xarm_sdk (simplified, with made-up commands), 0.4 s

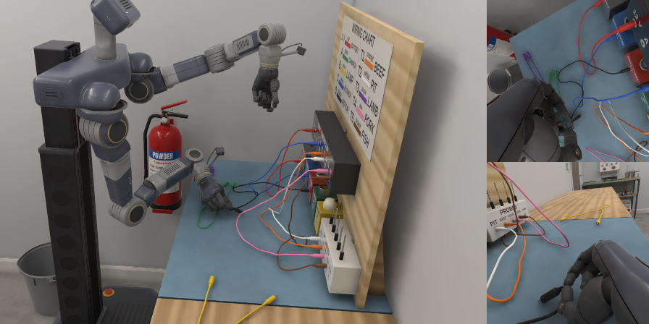R 442 -75 26, 72 -25 -65, -10 -96 26, 0, tips 17 38 107, 19 51 108, 7 45 62, -10 43 55, -22 42 50. L 551 19 345, 15 -60 -79, 21 -76 62, 10, tips 17 -29 106, 18 -65 108, 6 -43 74, -10 -40 66, -21 -39 60. Base. Camera 465 -1362 786, 0 91 -41, 100 3 7
right.set_servo_cartesian([441.8, -75.0, 26.1, 158.4, -45.8, 9.8])
right.set_gripper_position(0)
right.move_thumb(17.2, 37.7, 107.2)
right.move_index(19.2, 50.7, 108.2)
right.move_middle(6.6, 45.0, 62.1)
right.move_ring(-9.9, 43.0, 55.4)
right.move_little(-21.8, 41.9, 50.4)
left.set_servo_cartesian([550.9, 19.2, 345.1, 141.8, 0.4, 14.8])
left.set_gripper_position(87)
left.move_thumb(17.1, -29.2, 106.4)
left.move_index(17.6, -65.0, 107.7)
left.move_middle(6.2, -43.2, 74.3)
left.move_ring(-9.9, -40.1, 65.8)
left.move_little(-21.0, -39.3, 59.6)
base.move(0.0, 0.0, 0.0)

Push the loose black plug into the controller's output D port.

right.set_servo_cartesian([441.8, -74.9, 26.4, 158.4, -45.8, 9.8])
right.set_gripper_position(105)
right.move_thumb(17.0, 26.8, 106.9)
right.move_index(18.0, 66.9, 107.8)
right.move_middle(6.6, 45.3, 71.6)
right.move_ring(-9.8, 40.6, 65.5)
right.move_little(-20.8, 39.3, 59.4)
left.set_servo_cartesian([550.7, 19.3, 345.2, 141.8, 0.4, 14.8])
left.set_gripper_position(91)
left.move_thumb(17.1, -28.3, 106.1)
left.move_index(17.1, -65.2, 107.5)
left.move_middle(6.1, -43.3, 74.5)
left.move_ring(-10.0, -40.3, 65.6)
left.move_little(-21.5, -39.4, 59.4)
base.move(0.1, 0.0, 0.0)
